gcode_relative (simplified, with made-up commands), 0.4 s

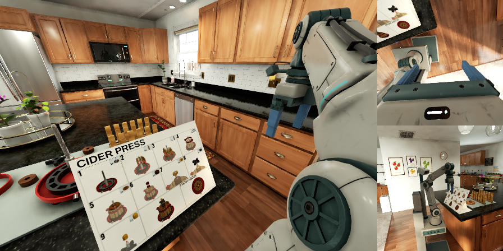R 193 -276 325, 0 0 -100, 0 -100 0, 110. Base. Head -25 26. Camera 7 111 491, 82 -38 -43, -42 -91 0

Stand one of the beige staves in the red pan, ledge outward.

M100 (base) 23.6 1.5 7.6
